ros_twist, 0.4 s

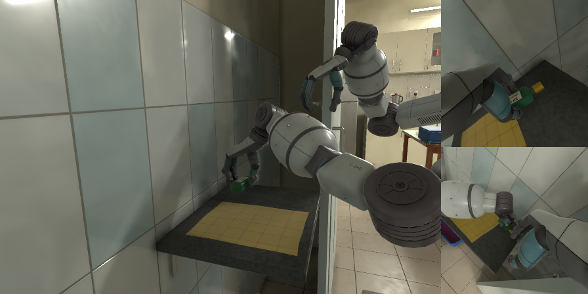R 672 -98 315, 0 0 -100, 94 34 0, 48, tips 21 24 153, 34 92 155, 9 92 154. L 918 24 67, 1 1 -100, -100 7 -1, 36, tips 21 -27 153, 34 -84 155, 9 -84 155. Base. Camera 569 885 356, 44 -88 -17, -90 -44 -4

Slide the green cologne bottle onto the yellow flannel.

right_twist: {linear: {x: 0.000, y: 0.000, z: 0.000}, angular: {x: 0.00, y: 0.00, z: 0.00}}
right_gripper: {position: 0.048}
right_thumb: {thumb_x: 0.000, thumb_y: 0.000, thumb_z: 0.000}
right_index: {index_x: 0.000, index_y: 0.000, index_z: 0.000}
right_middle: {middle_x: 0.000, middle_y: 0.000, middle_z: 0.000}
left_twist: {linear: {x: -0.060, y: 0.200, z: 0.010}, angular: {x: 0.00, y: 0.00, z: 0.11}}
left_gripper: {position: 0.022}
left_thumb: {thumb_x: 0.000, thumb_y: 0.000, thumb_z: 0.000}
left_index: {index_x: 0.000, index_y: 0.000, index_z: 0.000}
left_middle: {middle_x: 0.000, middle_y: 0.000, middle_z: 0.000}
cmd_vel: {linear: {x: 0.000, y: 0.000}, angular: {z: 0.000}}
